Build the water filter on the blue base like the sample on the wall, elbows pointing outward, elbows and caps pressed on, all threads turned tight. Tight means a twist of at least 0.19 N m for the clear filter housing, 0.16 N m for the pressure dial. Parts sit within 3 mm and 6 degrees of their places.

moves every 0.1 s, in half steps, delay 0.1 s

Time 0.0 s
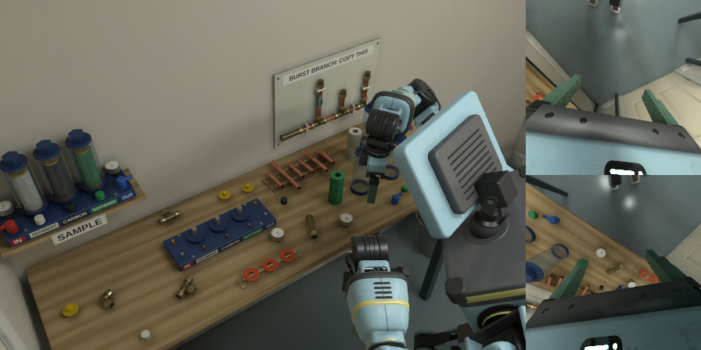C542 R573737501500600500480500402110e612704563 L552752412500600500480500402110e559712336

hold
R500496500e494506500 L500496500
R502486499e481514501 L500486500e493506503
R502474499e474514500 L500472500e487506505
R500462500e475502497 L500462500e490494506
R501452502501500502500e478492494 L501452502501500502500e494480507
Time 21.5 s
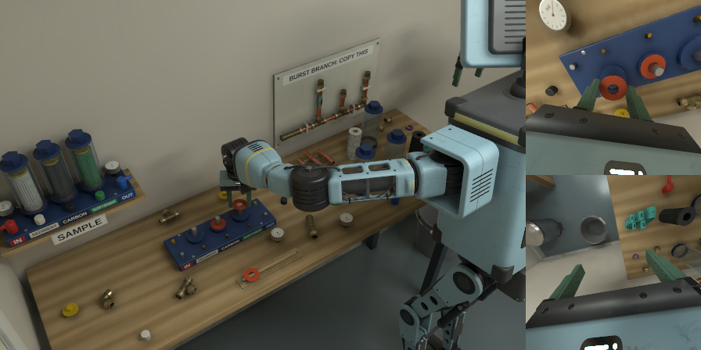C542 R680732633500600500416500446110e754689614 L477777525500600500400500496048e526705468

L502530499
L499532498
L500530500
L500526500
L500514500
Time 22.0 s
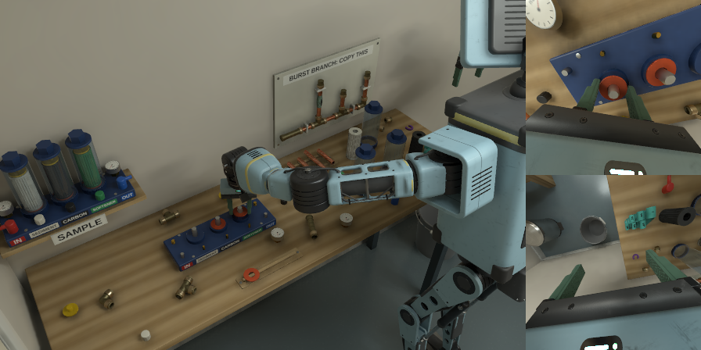C542 R680732633500600500416500446110e754689614 L477784525500600501400500495048e526708470

hold
hold
L500502500500500500513
hold
hold
hold
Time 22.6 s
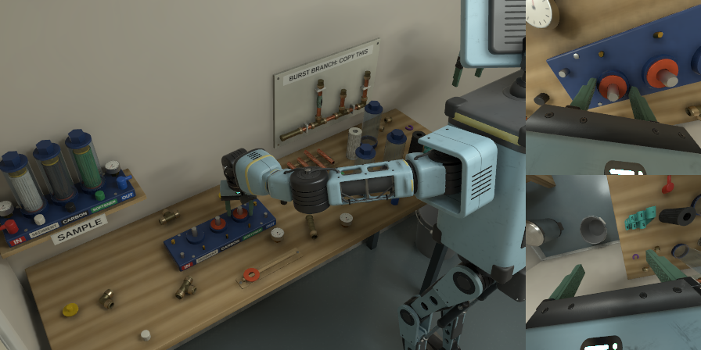C542 R680732633500600500416500446110e754689614 L477785525500600501400500495061e526708470

hold
hold
hold
L500476500498500501500
L504450500e497474488
L518424501e497464473
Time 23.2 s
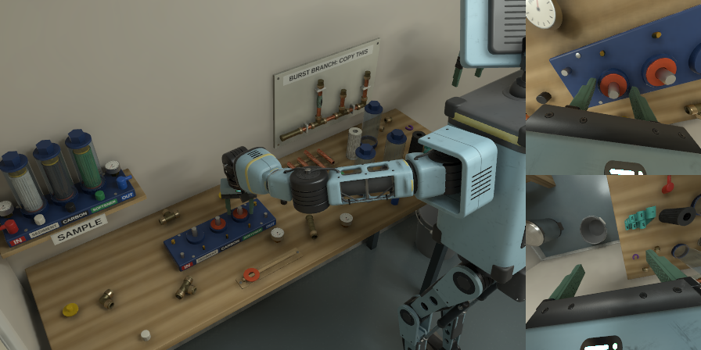C542 R680732633500600500416500446110e754689614 L477780525500600500400500496061e526706469

L536414504499498498478e501464465
L564426508499496498500
L588450513500496500500
L603482514500496500500
L608502514501494497500
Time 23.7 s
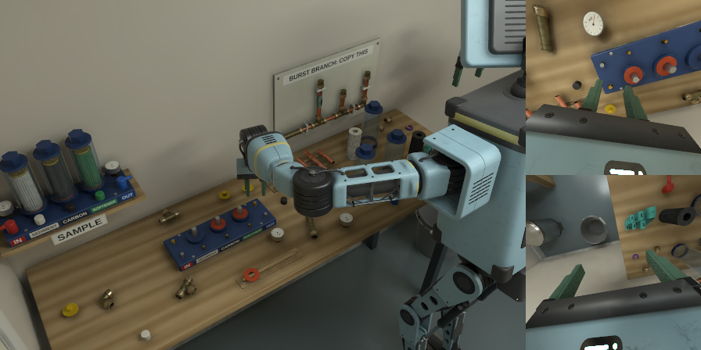C542 R680732633500600500416500446110e754689614 L496764527499600500400499493039e527700458

L610512515501494497500
L610514515500494500500
L612514514499494498500
L610512515501494497500
L610514515501496497500e496500512
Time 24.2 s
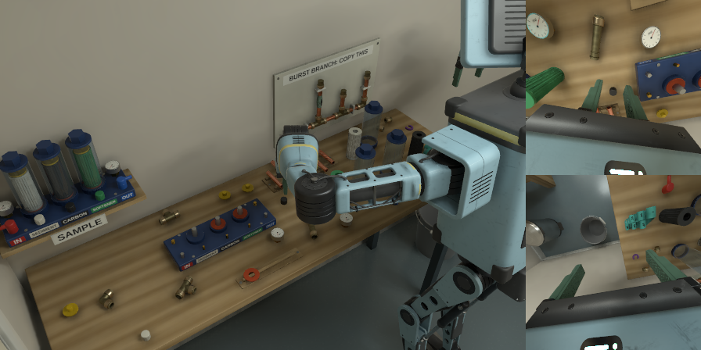C542 R680732633500600500416500446110e754689614 L522767530500600499401500488039e527701454

L609514513501496497500
L609512513499494498500
L609512513500494500500
L609512513502494499500
L609514513501494497500e495512561
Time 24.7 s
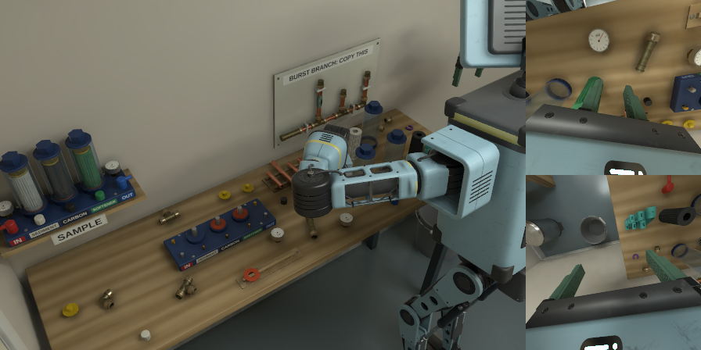C542 R680732633500600500416500446110e754690614 L552770534499600500401499483039e526702461

L610514515499494498500
L608512516
L609512513501496497500
L609512513502494499500
L607512518500494500500e525530609
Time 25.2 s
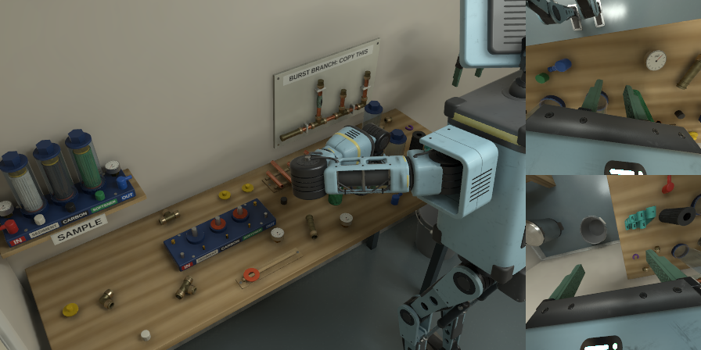C542 R680732633500600500416500446110e754690614 L585774537500600500402500478039e527710487

L606512526499494498500e537528615
L600514543499494498500e547530615
L592516555500494500500e557532613
L580512569502494499500e562526602
L570514571502494499500e561522585
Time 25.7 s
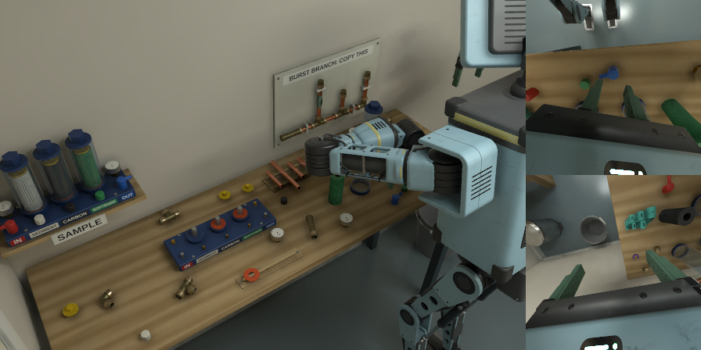C542 R680732633500600500416500446110e754690614 L611778550500600500404500472039e541718518

L552524558e551520561
L536534539500498500500
L517536519
L504528505
L499518498
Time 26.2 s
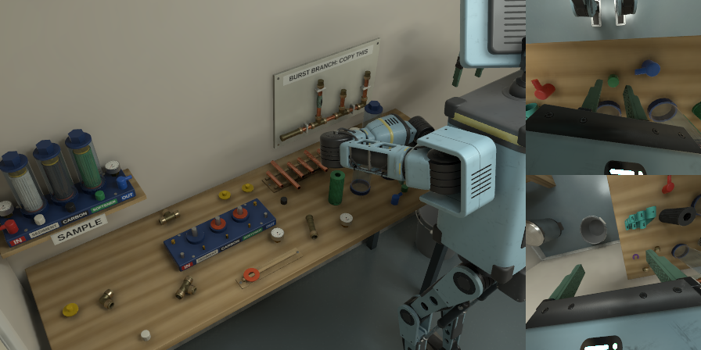C542 R680732633500600500416500446110e754690614 L619785559500600499405500470039e550722527

L498510501
hold
hold
hold
L498516501
L497532503502500499500
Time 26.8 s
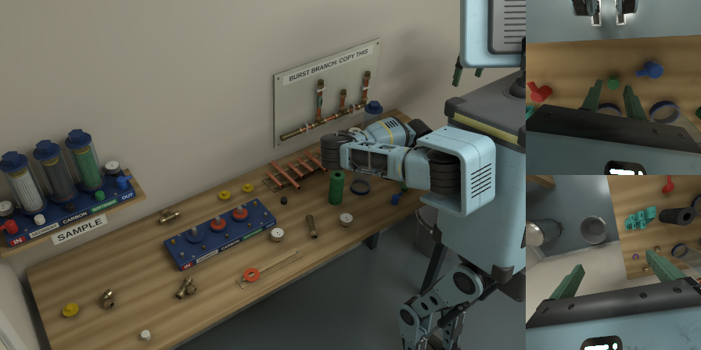C542 R680732633500600500416500446110e754690614 L619787559500600500405500470039e550724526

L499536503
L499530503
L501518502
hold
L500500500
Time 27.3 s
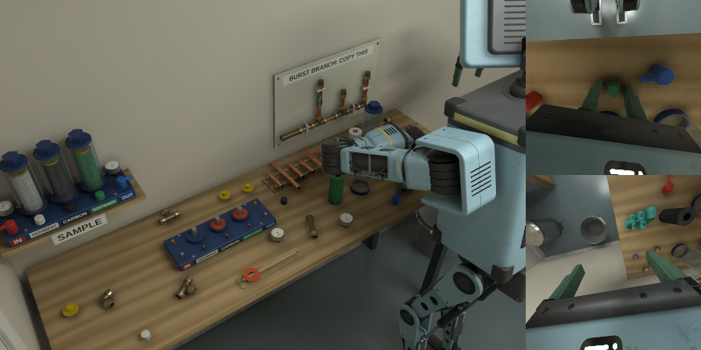C542 R680732633500600500416500446110e754690614 L619795560500600500405500470039e551728525

L500500500500500500462
hold
hold
hold
hold
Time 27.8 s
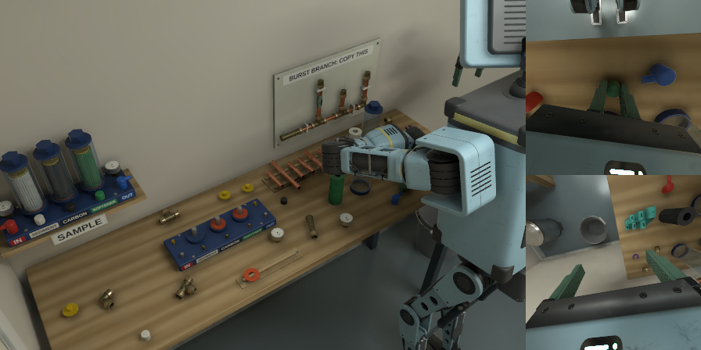C542 R680732633500600500416500446110e754690614 L619795560500600500405500470023e551728525

hold
L500476500
L500448500
L496422500e489454509
L490406496e483442507
L475400491498498501500
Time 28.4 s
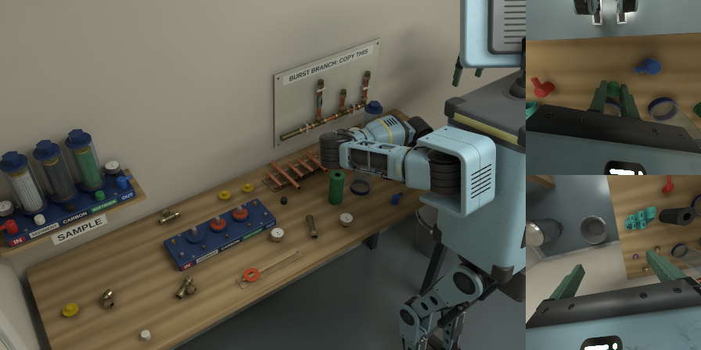C542 R680732633500600500416500446110e754690614 L618782560500600501405500470023e549722526

L455408484498496501500
L433426478500496500500
L416446470500496500500
L404470466498494501500
L399488464498494501500
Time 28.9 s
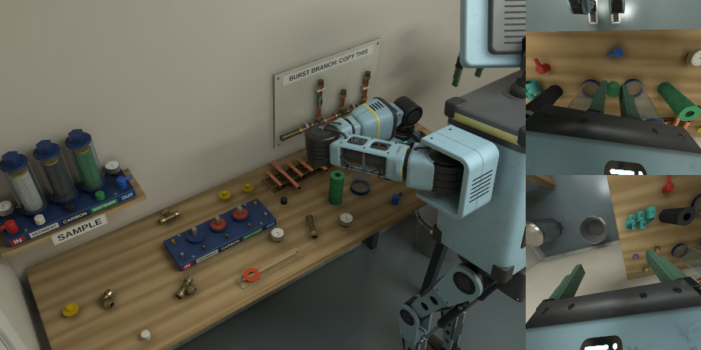C542 R680732633500600500416500446110e754690614 L599761553500600500406500467023e535708510

L399496464498494501500
L397498465501494502500
L397500465501494502500e475482391
L396500463498494501500e482480395
L398498462498494501500
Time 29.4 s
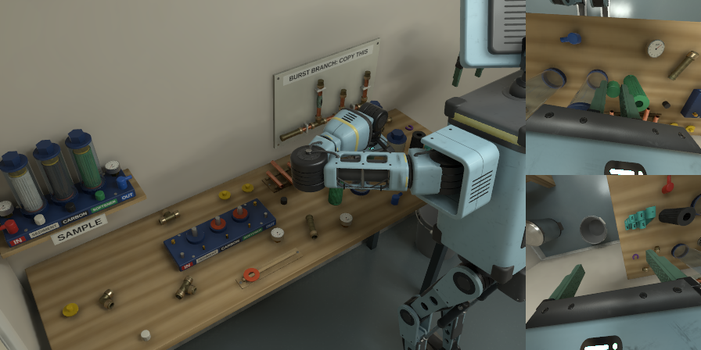C542 R680732633500600500416500446110e754690614 L574760544500600500408500462023e527705486

L399500464500494500500
L397500465500494500500
L396500463499494503500
L396498463499494503500
L396498463500494500500
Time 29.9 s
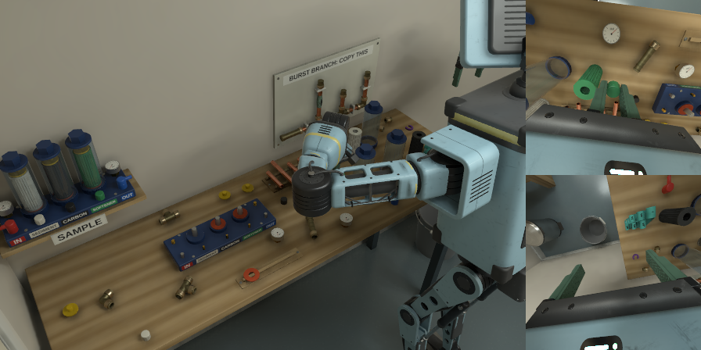C542 R680732633500600500416500446110e754690614 L546760534500600500410500457023e526702462

L399500464500494500500
L399500464499494503500
L397500465499494503500
L396498463500494500500
L396498463500494500500
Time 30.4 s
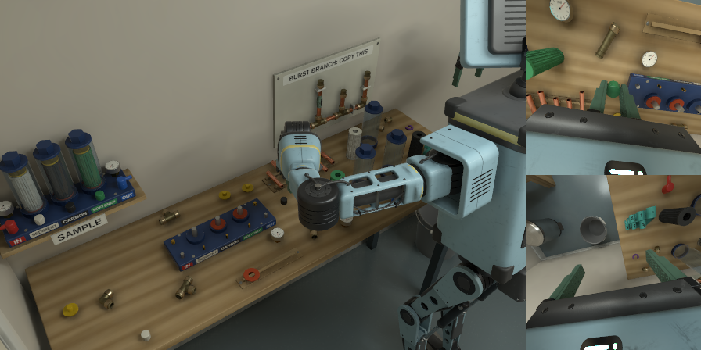C542 R680732633500600500416500446110e754690614 L515760524501600500413501451023e529700448

L398500462499494503500
L398504462499494503500
L401510465e496496510
L419536471499496503500
L439562478499496503500
